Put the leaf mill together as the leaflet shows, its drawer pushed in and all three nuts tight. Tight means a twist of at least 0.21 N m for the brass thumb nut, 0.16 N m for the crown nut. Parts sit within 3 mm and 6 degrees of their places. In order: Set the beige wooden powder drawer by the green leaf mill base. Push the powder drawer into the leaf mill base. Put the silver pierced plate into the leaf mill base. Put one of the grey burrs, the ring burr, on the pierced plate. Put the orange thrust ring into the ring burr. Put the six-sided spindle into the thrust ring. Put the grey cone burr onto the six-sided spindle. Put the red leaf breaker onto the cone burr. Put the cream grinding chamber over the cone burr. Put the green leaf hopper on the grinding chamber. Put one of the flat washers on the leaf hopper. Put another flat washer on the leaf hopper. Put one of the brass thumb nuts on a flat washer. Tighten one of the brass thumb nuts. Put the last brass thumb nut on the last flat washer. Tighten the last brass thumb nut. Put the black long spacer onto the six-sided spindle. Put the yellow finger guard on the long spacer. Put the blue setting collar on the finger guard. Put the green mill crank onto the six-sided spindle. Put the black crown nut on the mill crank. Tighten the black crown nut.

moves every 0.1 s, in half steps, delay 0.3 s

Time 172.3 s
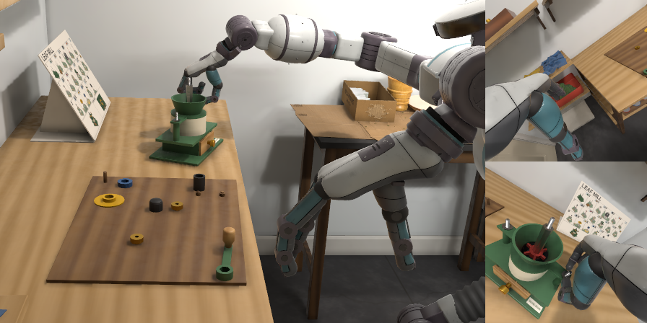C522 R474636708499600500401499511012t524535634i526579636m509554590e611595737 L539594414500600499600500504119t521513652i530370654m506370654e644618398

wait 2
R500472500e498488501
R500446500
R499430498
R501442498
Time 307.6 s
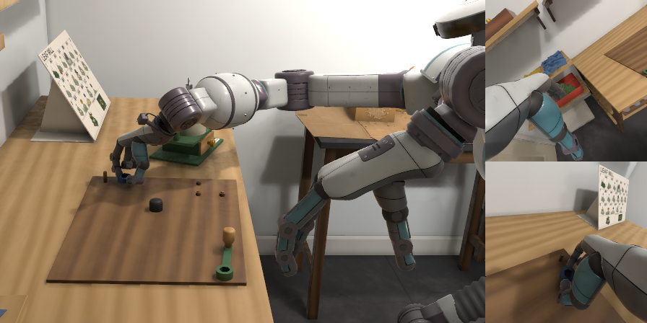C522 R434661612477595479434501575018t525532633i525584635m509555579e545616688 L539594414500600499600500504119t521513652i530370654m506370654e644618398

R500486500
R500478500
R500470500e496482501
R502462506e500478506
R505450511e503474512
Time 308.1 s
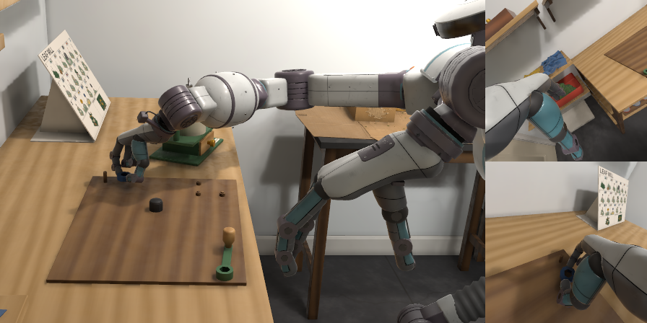C522 R434659612477595479434501575018t525532633i525584635m509556578e545616688 L539594414500600499600500504119t521513652i530370654m506370654e644618398

R515442533500496500500e516476529
R529440563499492498500e537472556
R540440589499490498500e555468577
R543436594499490498500
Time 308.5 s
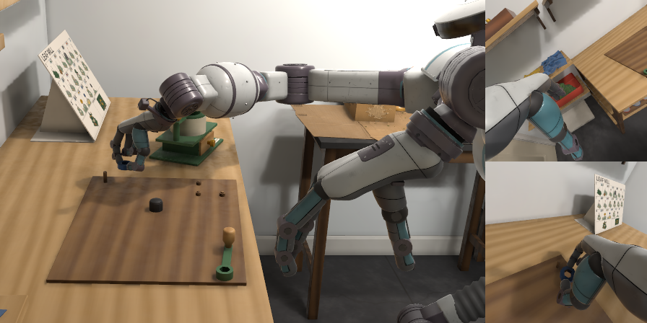C522 R434651614477595479433500575018t525531633i525584635m509556578e545612689 L539594414500600499600500504119t521513652i530370654m506370654e644618398

R543436592499490498500
R540432589499490498500
R540430589499492498500e564468562
R541430586499492498500e565466558
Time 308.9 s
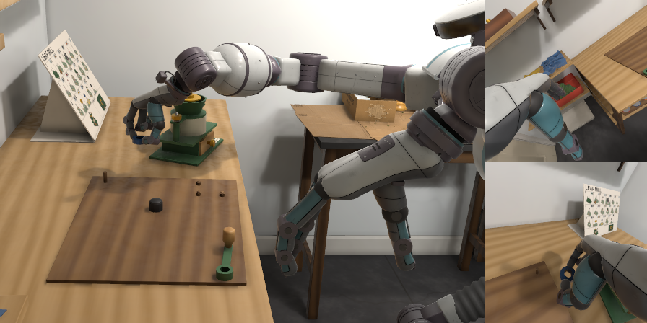C522 R442639631479595478429501570018t525532633i525584635m509556578e554606702 L539594414500600499600500504119t521513652i530370654m506370654e644618398

R541428586499490498500e563472552
R541428584499490498500e565474549
R541434586499490498500e566474547
R542438590499490498500
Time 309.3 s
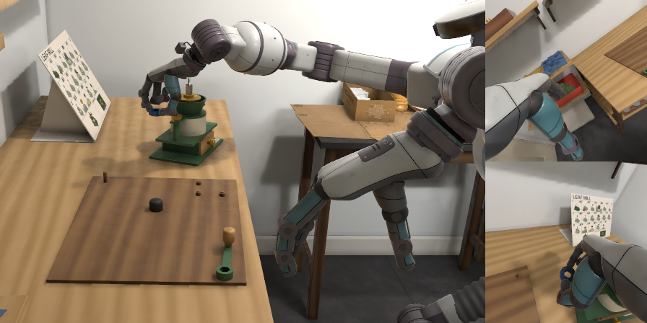C522 R450625648481595476425501566018t525532633i525584635m509556578e567600715 L539594414500600499600500504119t521513652i530370654m506370654e644618398

R544444596499490498500
R547456599499490498500
R543472594499490498500
R538488581499490498500
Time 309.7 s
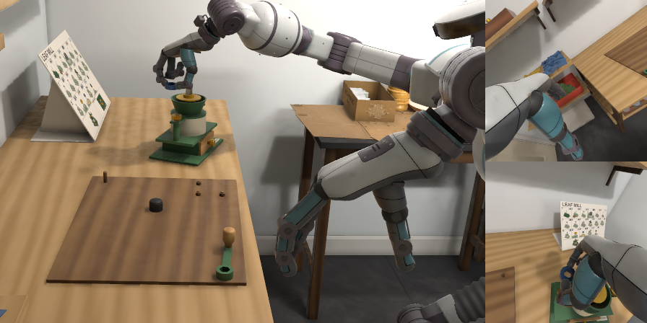C522 R459611666483595475420501560018t525532633i525584635m509556578e580595724 L539594414500600499600500504119t521513652i530370654m506370654e644618398

R525502556
R511512526
R501514504
R499508498500500500500
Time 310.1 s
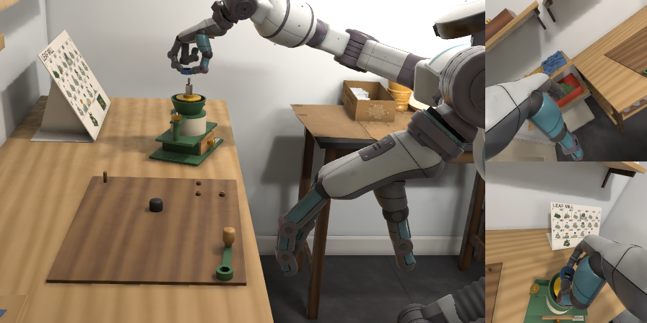C522 R467606684486595474416502554018t525532633i525584635m509556578e594594731 L539594414500600499600500504119t521513652i530370654m506370654e644618398

hold
hold
R500500500
hold
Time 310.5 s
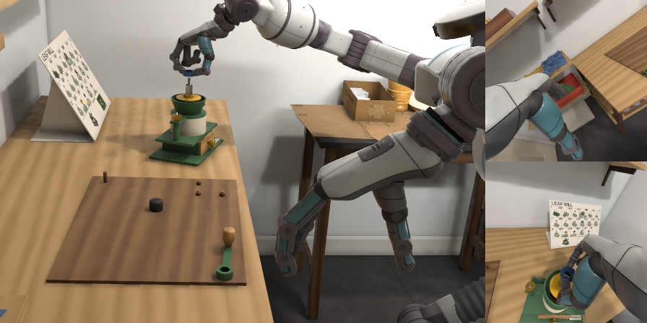C522 R468608686486595474416503554018t525532633i525584635m509556578e597594733 L538594414500600499600500504119t521513652i530370654m506370654e644618398

R499508498
R499514498501498502500e509496504
R500518500
R501518502
R500520500
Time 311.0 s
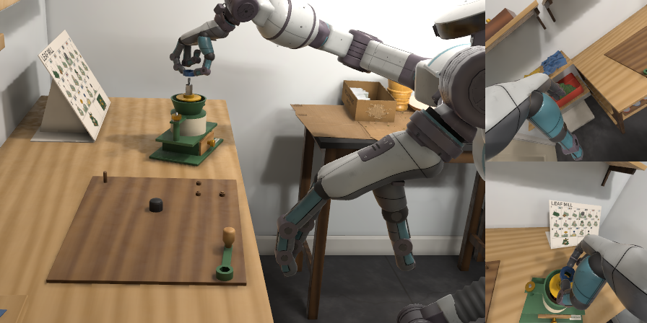C522 R468609685486595474416502554018t525532633i525584635m509556578e598595733 L539594414500600499600500504119t521513652i530370654m506370654e644618398

R498520499
R498514499500498500500
R500512500
hold
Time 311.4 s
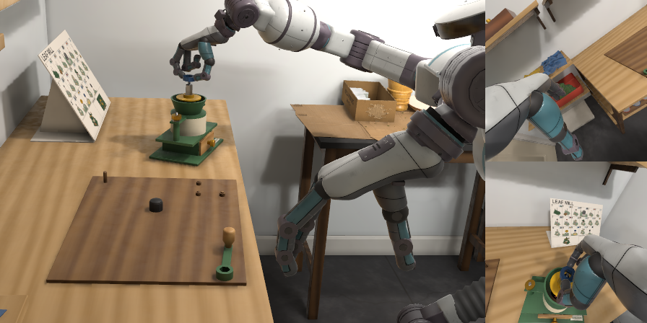C522 R468613685485595474416502553018t525532633i525584635m509556578e599595733 L539594414500600499600500504119t521513652i530370654m506370654e644618398

hold
hold
R500502500
R500506500
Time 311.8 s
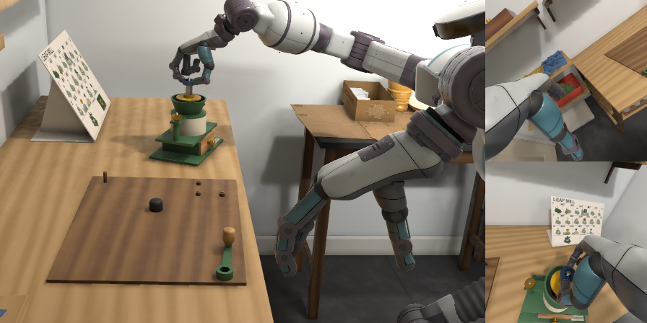C522 R468615685486595474415502553018t525532633i525584635m509556578e600595734 L539594414500600499600500504119t521513652i530370654m506370654e644618398

R500508500
R500508500
hold
hold
R500498500501500502500
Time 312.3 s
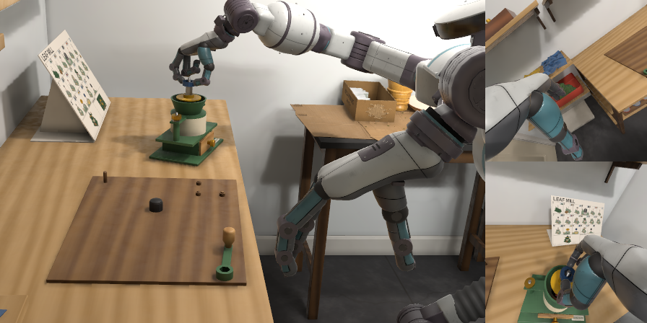C522 R468616685486595474415502553018t525532633i525584635m509556578e600595734 L539594414500600499600500504119t521513652i530370654m506370654e644618398

hold
R500500500
R500508500498504501500
R499524498498508501500
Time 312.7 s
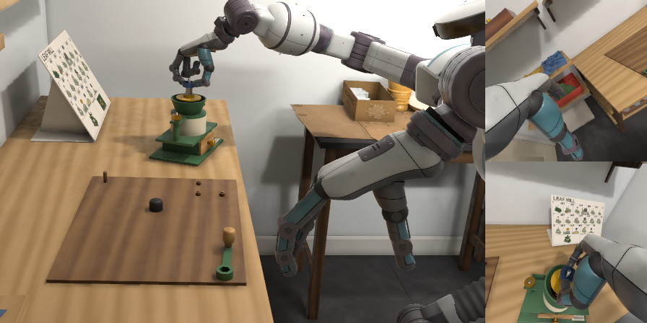C522 R468616685485595474415501553018t525532633i525584635m509556578e600596734 L539594414500600499600500504119t521513652i530370654m506370654e644618398

R500532500498510501500
R500528500
R500516500500504500500
hold
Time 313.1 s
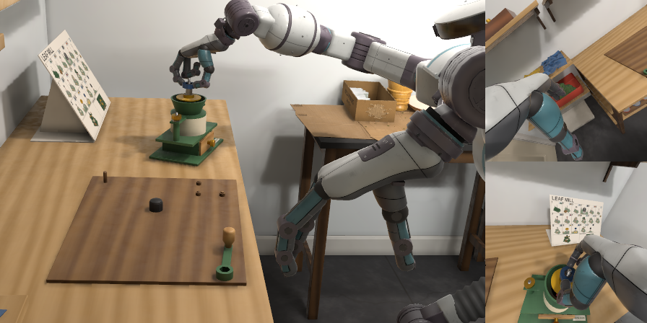C522 R468618685484595473416501555018t525532633i525584635m509556578e601596734 L539594414500600499600500504119t521513652i530370654m506370654e644618398

R500502500
Rt500508497i502491498
hold
Rt500506498i501493498
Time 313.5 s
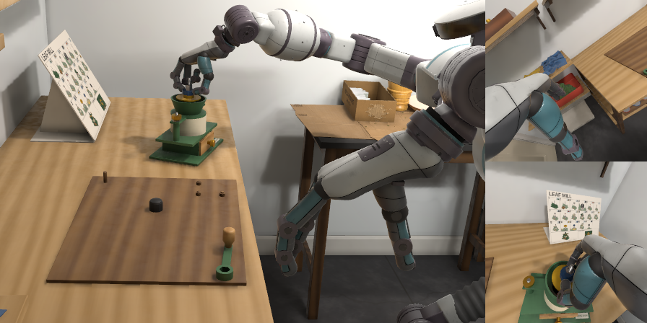C522 R468622685483595474418501558018t525532633i525584635m509556578e601597734 L539594414500600499600500504119t521513652i530370654m506370654e644618398

Rt500502499i500498499
Rt500499500i499500499
Ri500500499
Rt500498500i500500499
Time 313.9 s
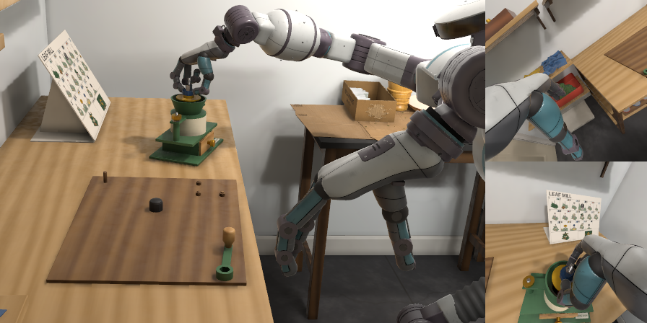C522 R468622685483595474418501558018t524532633i526584636m509556578e601597734 L539594414500600499600500504119t521513652i530370654m506370654e644618398

Ri500501500
Rt500497500i499503500
Rt500496500i499504500
hold
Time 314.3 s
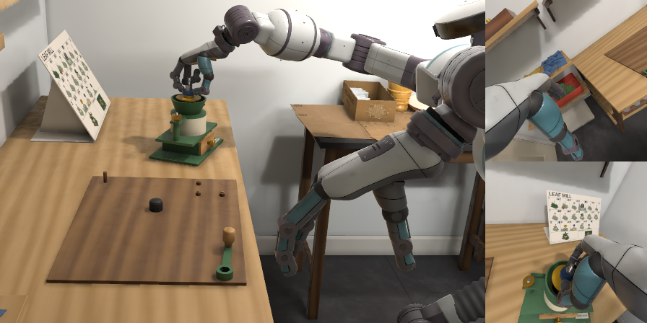C522 R468622685483595474418501558020t524530633i525586635m509556578e601597734 L539594414500600499600500504119t521513652i530370654m506370654e644618398

Rt500499500m500499506
Rm500499507
Rm500501509
Rm500500508
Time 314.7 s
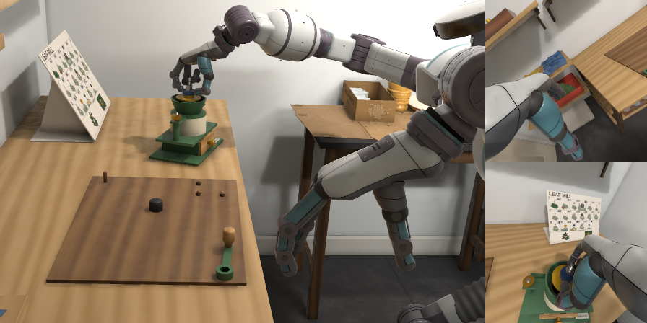C522 R468622685483595474418501558026t524526633i525590635m509556578e601597734 L539594414500600499600500504119t521513652i530370654m506370654e644618398

Rm500500507
hold
Rm500500502
R500490500
